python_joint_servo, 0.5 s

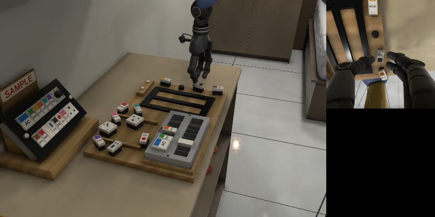R joints 138 45 -134 117 -70 25 -96, 672 -322 92, 0 0 -100, -35 -94 1, 30, tips 0 -27 176, 15 25 178, -15 26 178. Torso joints 466. Base. Camera 587 877 697, 16 -83 -54, -98 -18 -1
arm.servo_j([2.410, 0.779, -2.345, 2.038, -1.215, 0.441, -1.673])
arm.gripper.move(0.030)
arm.move_thumb(0.000, -0.027, 0.176)
arm.move_index(0.015, 0.025, 0.178)
arm.move_middle(-0.015, 0.026, 0.178)
torso.move(0.466)
base.move(0.000, 0.000, 0.000)

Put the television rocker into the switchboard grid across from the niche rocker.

arm.servo_j([2.403, 0.780, -2.343, 2.047, -1.211, 0.433, -1.664])
arm.move_index(0.015, 0.026, 0.178)
arm.move_middle(-0.015, 0.025, 0.179)
